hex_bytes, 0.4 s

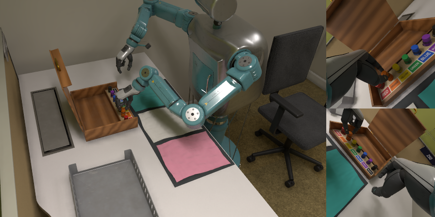R -165 833 1284, 0 100 0, -80 0 -61, 21, tips 15 22 124, 15 72 125, 7 44 74. L -145 876 1016, -8 100 -2, 94 8 34, 6, tips 16 -32 124, 15 -61 125, 7 -45 62. Base. Camera 955, 3 65 76, 100 -5 0

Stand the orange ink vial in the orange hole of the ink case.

800800800800800800C6C80080080080080080080080080080280785B800800800FFF800800800800800800800800800800800800
